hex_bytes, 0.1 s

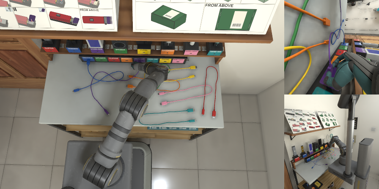R -19 1115 521, 1 71 70, -100 1 0, 7, tips 16 25 90, 15 52 91, 6 38 53. Base. Camera 1145, 0 96 29, 100 0 0

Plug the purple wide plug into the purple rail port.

8318067E5800800800DED8017F38007FF814801800800800800800800
